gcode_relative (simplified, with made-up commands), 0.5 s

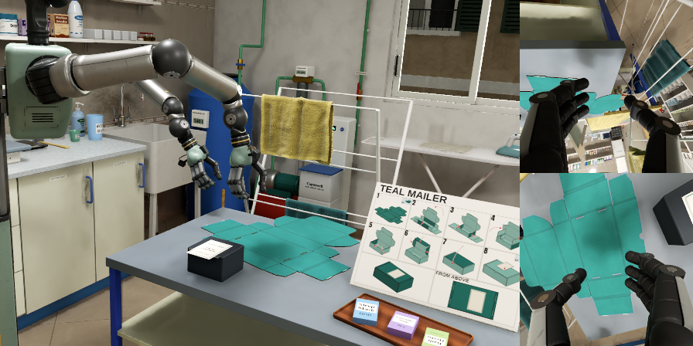R 632 -371 184, 19 -23 -95, -97 -18 -15, 57, tips 0 -39 145, 23 35 146, 0 35 146, -23 35 146. L 640 -9 123, 47 -35 -81, 79 58 21, 52, tips 0 36 145, 23 -33 146, 0 -33 146, -23 -33 146. Base. Camera -34 -1772 639, 43 87 -25, 90 -43 5

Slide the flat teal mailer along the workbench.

T1 G91 G1 X39.5 Y-112.8 Z-54.8 A-5.2 B1.7 C25.1 S56.0
T2 G91 G1 X55.2 Y-86.3 Z-21.9 A-2.9 B-3.8 C-1.4 S56.1
T2 M100 (thumb) 0.0 10.4 2.1
T2 M100 (index) 0.0 -7.0 1.1
T2 M100 (middle) 0.0 -7.0 1.1
T2 M100 (ring) 0.0 -7.0 1.1
